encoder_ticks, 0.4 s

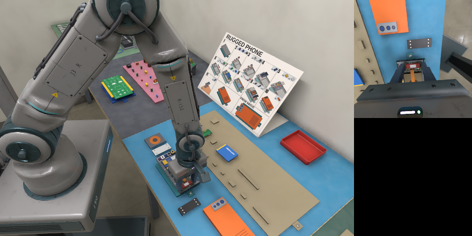R joints -5 37 0 131 0 13 64, 427 28 852, -1 0 -100, -87 -50 1, 45. Torso joints 576. Base. Camera 380 -394 1523, 3 74 -68, 100 -4 0
1997,2465,2046,3538,2050,2192,2778,45,576,0,0,2048

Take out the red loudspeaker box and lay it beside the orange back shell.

1997,2466,2046,3538,2050,2191,2778,39,576,0,0,2048
